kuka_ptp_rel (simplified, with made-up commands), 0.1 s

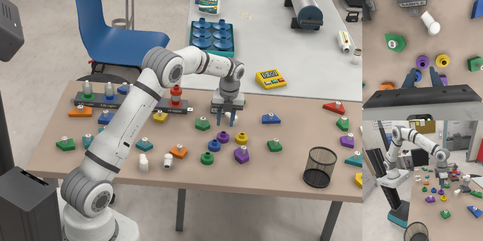R joints 10 41 77 0 62 -39, 686 -105 83, 0 0 -100, 48 -88 0, 36. Torso joints 555. Base. Camera -646 -695 1109, 70 41 -58, 54 -84 5

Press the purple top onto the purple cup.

PTP_REL {A1 -0.07, A2 0.07, A3 -0.04, A4 0.00, A5 -0.04, A6 0.07}
